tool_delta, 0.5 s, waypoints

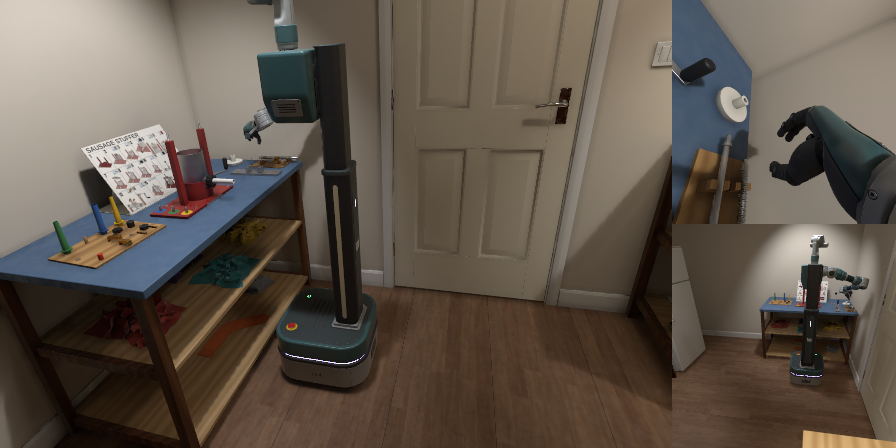R -445 460 2021, 1 80 59, -79 -35 50, 40, tips 15 19 124, 24 74 126, 6 75 125, -10 40 66, -21 39 60. Base. Camera 1349, -3 43 90, 100 7 0

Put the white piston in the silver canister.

R540564534535519556501t501501500i500500500m500500500r500500500l500500500 B500500500
